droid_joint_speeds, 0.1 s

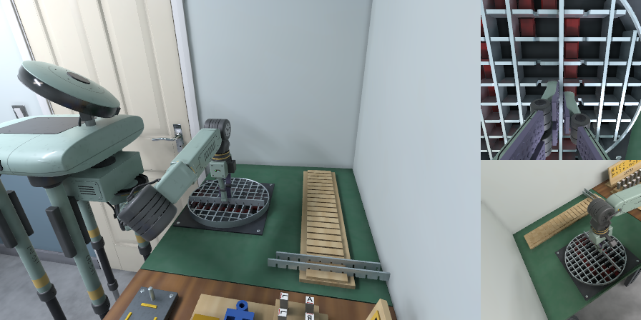R joints 50 116 -58 125 -51 99 -94, 508 125 938, 0 -1 -100, 0 -100 1, 4. Torso joints 518. Base. Camera 786 -651 1444, -24 88 -41, 97 23 -7

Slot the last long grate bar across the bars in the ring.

[0.00, -0.03, -0.05, 0.04, -0.04, -0.04, 0.01, 1.00, 0.000, 0.000, 0.000, 0.00]
